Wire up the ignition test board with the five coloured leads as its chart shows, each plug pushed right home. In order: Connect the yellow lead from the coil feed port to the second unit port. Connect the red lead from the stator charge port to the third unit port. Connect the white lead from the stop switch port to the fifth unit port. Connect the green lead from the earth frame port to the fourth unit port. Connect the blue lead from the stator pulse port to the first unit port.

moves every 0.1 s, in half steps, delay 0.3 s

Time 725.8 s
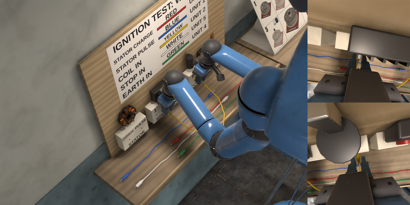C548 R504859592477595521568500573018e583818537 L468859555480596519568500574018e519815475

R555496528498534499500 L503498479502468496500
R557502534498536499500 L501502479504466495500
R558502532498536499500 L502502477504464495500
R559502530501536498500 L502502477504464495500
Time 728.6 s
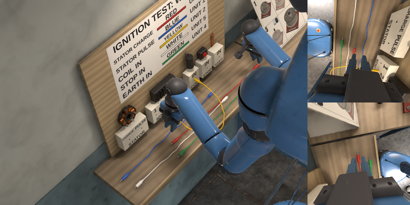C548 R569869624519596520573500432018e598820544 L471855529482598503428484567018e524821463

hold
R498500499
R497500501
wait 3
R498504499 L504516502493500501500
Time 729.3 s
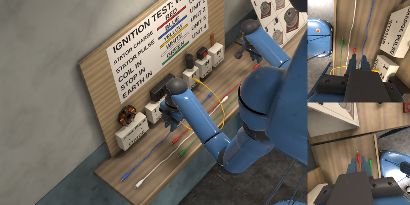C548 R568869624519596520574500432018e598820544 L471855529481598503428484567018e524821463

R498510499500502500500 L507536503487500500500
R496518498500504500500 L508552506482500500500
R495522497500504500500 L510564507479502501500
R495524497500504500500 L511566510479502501500
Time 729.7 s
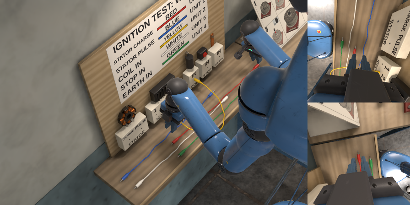C548 R568869624519596520573500432018e598820544 L471858529481598500428486568018e524820464

R496522498 L510562507480502499500
R498522499499502502500 L506550505487502500500
R498522499 L504536502
R500518500 L503522499
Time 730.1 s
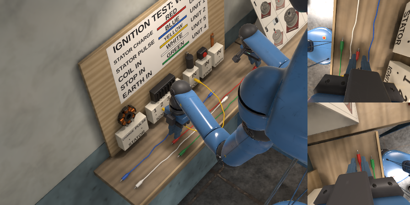C548 R567875624520596520571500430018e597820544 L473872531481597484429497570018e524819469

R500514500 L503514499500500500500
L501508498
hold
R500500500500500500482 L500500500500500500482
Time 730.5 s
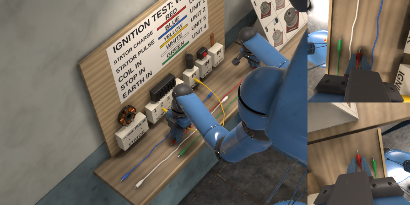C548 R566879624519596519571500429018e597820545 L474879531480596480429500570018e523817472

hold
hold
hold
hold
hold
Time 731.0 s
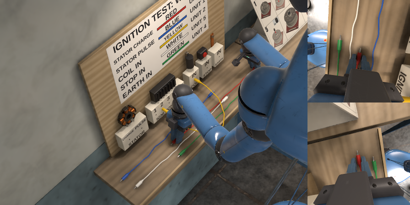C548 R567880624519596519571500429018e597820545 L474880531480596480429500570013e523817473

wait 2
R494470493500496500500 L505470504500504500500
R488440488500492500500 L510440511500508500500
R486428487500490500500 L514430513500510500500
R490434489501490498500 L513436510500510500500
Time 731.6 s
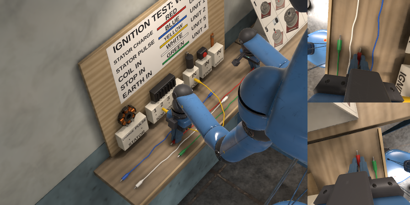C548 R566880624519596519571500429011e597820545 L474880532480596480429500570011e523817473

R494462493 L507460508
R497490496
hold
L498500499
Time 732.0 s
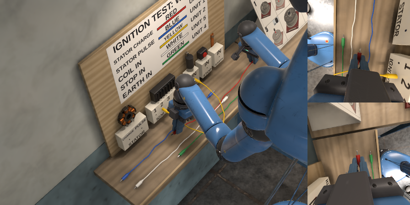C548 R564866622518596521576500435011e597820543 L477866534479596482434500575011e524817473

hold
hold
R507492490499496502500 L510494489501504503500
R515486478501492503500 L519486478502510505500
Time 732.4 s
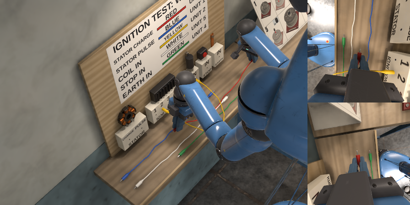C548 R563864621518596521576500435011e597820543 L477864535479596482435500576011e524817473

R527476462504490502500 L533476463505516509500
R537466446504486502500 L546468449507524512500
R542460436503482504500 L555462440511528514500
R540460430505478504500 L556458434510530516500
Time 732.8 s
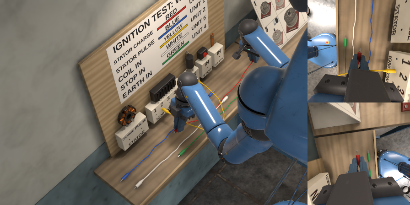C548 R565863619517596522578501437011e599821541 L479863532476596483437498578011e526819470

R521466428504476502500 L543464438507530512500
R495474427502474501500 L525474448503528508500
R464486427502470501500 L500486458498526504500
R437494428503466499500 L481494466494526499500
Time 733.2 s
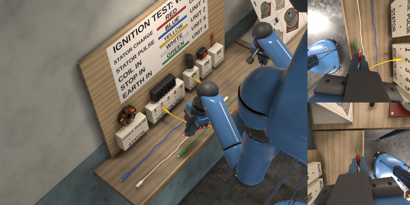C548 R573855606510596527586505449011e608825527 L490855520464593497456486588011e537825450

R424498426501466498500 L470498470493524497500
R419500424501466498500 L467498471493524497500
R418500421500464500500 L468498469493524497500
R418500421500464500500 L468500469493522497500
